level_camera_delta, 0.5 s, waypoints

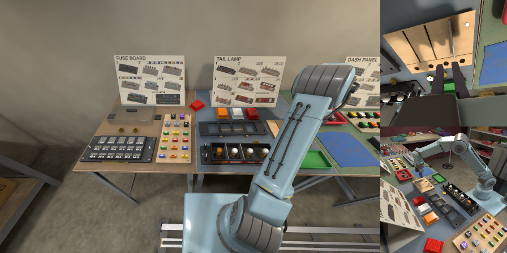R 574 488 467, -1 100 0, 100 1 -2, 15. Base. Camera 575, 0 76 66, 100 0 0

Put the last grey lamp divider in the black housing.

R518502509500500500500 B500500500
